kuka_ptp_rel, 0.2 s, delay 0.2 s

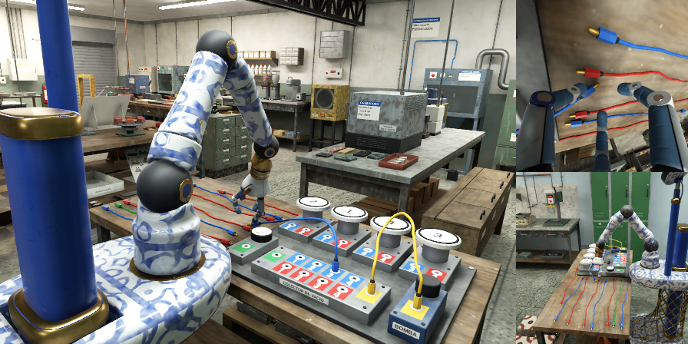R joints -16 30 -9 118 47 32 -103, 485 138 915, 11 33 -94, 31 89 34, 53, tips 0 -34 147, 30 18 146, -29 17 147. Torso joints 569. Base. Camera -373 -605 1363, 74 62 -26, 64 -76 3

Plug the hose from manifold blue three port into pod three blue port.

PTP_REL {A1 0.03, A2 -0.04, A3 0.01, A4 0.05, A5 0.02, A6 -0.01, A7 -0.04}
GRIP(52.1)
SET_thumb({thumb_x 0.0, thumb_y 1.0, thumb_z 0.0})
